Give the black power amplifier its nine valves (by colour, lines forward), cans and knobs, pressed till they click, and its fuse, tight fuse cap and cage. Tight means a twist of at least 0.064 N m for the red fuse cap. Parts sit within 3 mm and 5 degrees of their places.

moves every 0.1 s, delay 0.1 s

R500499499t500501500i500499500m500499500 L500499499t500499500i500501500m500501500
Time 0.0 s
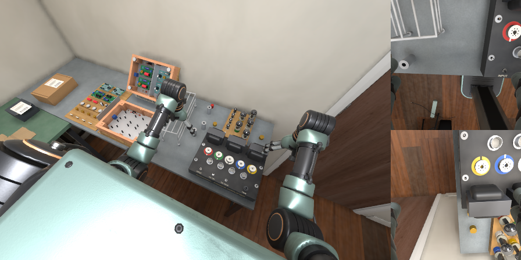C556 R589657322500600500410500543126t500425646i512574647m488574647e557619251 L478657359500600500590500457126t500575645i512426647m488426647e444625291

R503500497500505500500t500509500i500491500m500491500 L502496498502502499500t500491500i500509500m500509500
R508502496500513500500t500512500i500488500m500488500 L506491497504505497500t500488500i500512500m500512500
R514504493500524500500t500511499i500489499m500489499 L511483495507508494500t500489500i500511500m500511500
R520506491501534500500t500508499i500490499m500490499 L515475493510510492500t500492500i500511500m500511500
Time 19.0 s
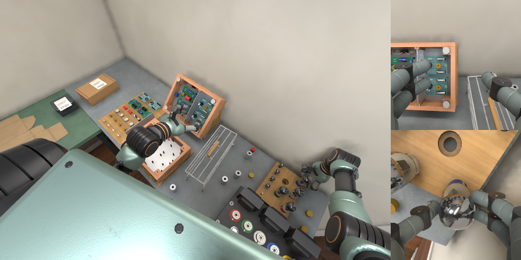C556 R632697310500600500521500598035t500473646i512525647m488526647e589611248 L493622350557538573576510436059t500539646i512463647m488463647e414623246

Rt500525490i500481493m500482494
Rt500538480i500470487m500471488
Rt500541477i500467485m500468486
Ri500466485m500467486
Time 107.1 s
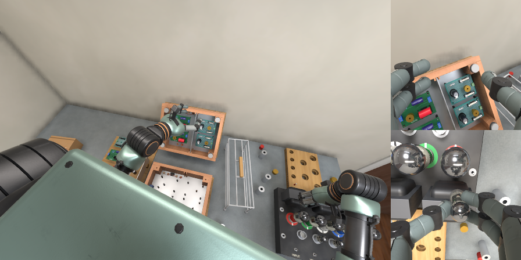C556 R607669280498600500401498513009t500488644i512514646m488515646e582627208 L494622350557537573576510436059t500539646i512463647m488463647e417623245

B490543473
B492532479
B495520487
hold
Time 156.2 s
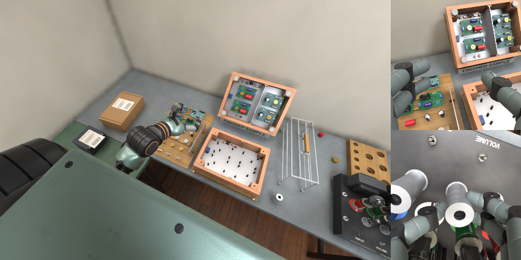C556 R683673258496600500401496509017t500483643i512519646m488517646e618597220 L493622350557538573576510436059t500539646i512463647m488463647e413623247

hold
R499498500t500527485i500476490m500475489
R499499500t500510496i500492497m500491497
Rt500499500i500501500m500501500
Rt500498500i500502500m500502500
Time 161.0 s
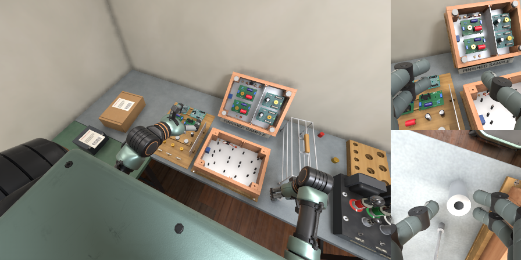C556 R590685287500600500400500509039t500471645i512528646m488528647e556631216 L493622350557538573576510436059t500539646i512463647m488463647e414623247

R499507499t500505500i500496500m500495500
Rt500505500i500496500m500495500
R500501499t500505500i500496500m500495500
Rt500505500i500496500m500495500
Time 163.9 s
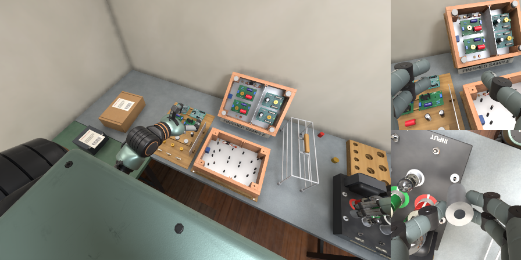C556 R653660269498600500400498509018t500483644i512519646m488518646e610607202 L493622350557538573576510436059t500539646i512463647m488463647e413623247

R538487488i500477490
R528492491500500500500
R518496493
R508498496
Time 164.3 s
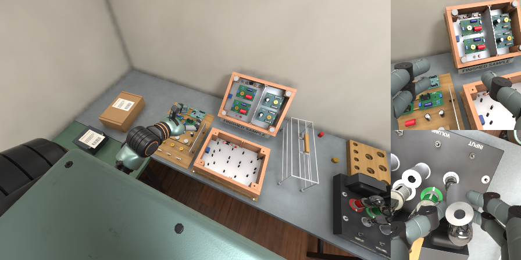C556 R669656265496600501401496509018t500483644i512519646m488518646e616599205 L493622350557538573576510436059t500539646i512463647m488463647e414623247

hold
hold
hold
R499499500
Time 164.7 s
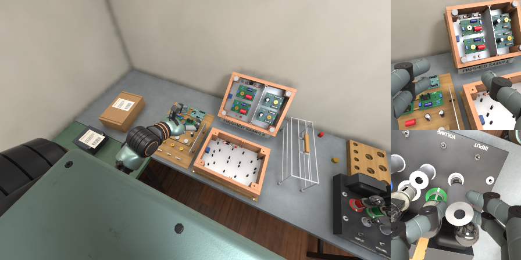C556 R670656264496600501401496509018t500483644i512519646m488518646e617599206 L493622350557538573576510436059t500539646i512463647m488463647e414623247

hold
R498501500499500501500
R498502501
R498503501
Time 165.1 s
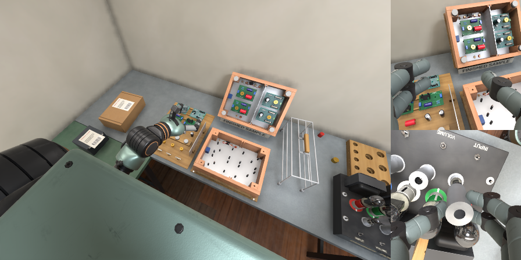C556 R670656264496600500401496509018t500483644i512519646m488518646e617599207 L493622350557538573576510436059t500539646i512463647m488463647e414623247

R499504500
R498505499
R498505499
R498507499
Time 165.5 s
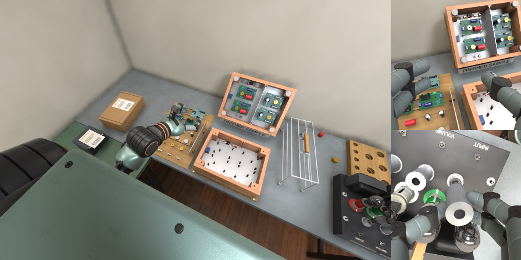C556 R670658264495600500401496509018t500483644i512519646m488518646e616600208 L493622350557538573576510436059t500539646i512463647m488463647e414623247

R499510499
R499513499
R499513500
R499513500
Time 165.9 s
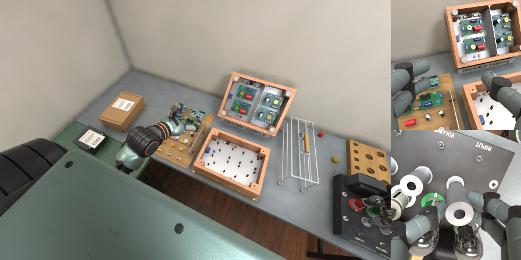C556 R670663264495600500401495509018t500483644i512519646m488518646e615601209 L493622350557538573576510436059t500539646i512463647m488463647e414623247

R499512500
R499510499
R499507499
R499506499
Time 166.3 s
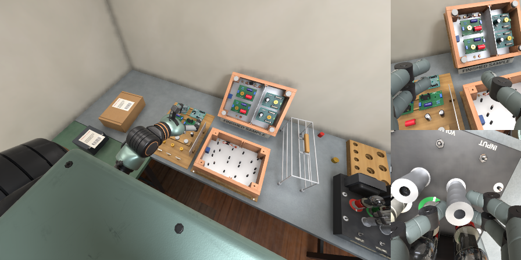C556 R670669264496600500401496509018t500483644i512519646m488518646e614603211 L493622350557538573576510436059t500539646i512463647m488463647e414623246

R499506499
R498506500
R499506500
R499507499
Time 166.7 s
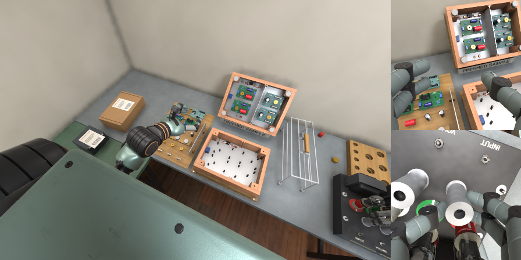C556 R670672264495600500401496509018t500483644i512519646m488518646e613603212 L493622350557538573576510436059t500539646i512463647m488463647e414623247

R499508499t500526488i500476489
R499511499
R498516499t500529484i500474487m500473488
R498518499t500534479i500473488m500471486
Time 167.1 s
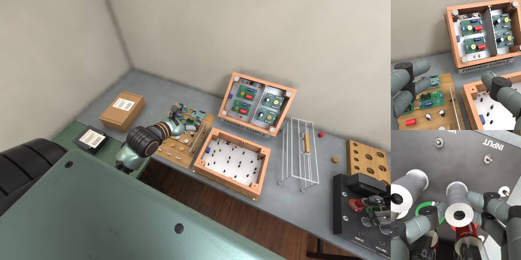C556 R671674265496600500401496509018t500483644i512519645m488518646e614604214 L494622350557537573576510436059t500539646i512463647m488463647e415623247

R499518498t500537476i500471487m500469485
R499518498
hold
hold
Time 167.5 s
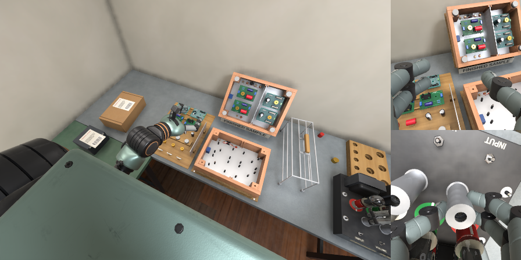C556 R672675265497600500400497509017t500485643i512520645m488517645e614604215 L494622350557537573576510436059t500539646i512463647m488463647e415623247

hold
R498509498
R499505499
R499501500
R499496500
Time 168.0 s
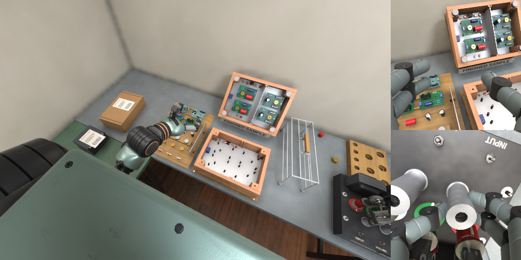C556 R671675265496600500401496509017t500485643i512521645m488517646e614604215 L494622350557537573576510436059t500539646i512463647m488463647e415623247

hold
hold
R498496499t500534478i500467485m500468484
hold
